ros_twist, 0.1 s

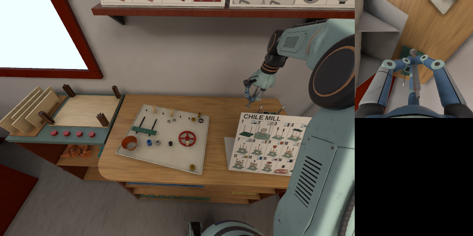R 554 -112 249, 1 0 -100, 100 -7 1, 3, tips 0 -8 145, 9 4 146, -10 4 146. Base. Camera 46 214 701, 63 3 -77, 5 -100 0

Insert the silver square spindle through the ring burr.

twist: {linear: {x: 0.064, y: -0.253, z: -0.002}, angular: {x: 0.04, y: 0.00, z: 0.14}}
gripper: {position: 0.000}
thumb: {thumb_x: 0.000, thumb_y: 0.000, thumb_z: 0.000}
index: {index_x: 0.003, index_y: 0.009, index_z: 0.000}
middle: {middle_x: 0.000, middle_y: 0.000, middle_z: 0.000}
cmd_vel: {linear: {x: 0.000, y: 0.000}, angular: {z: 0.00}}
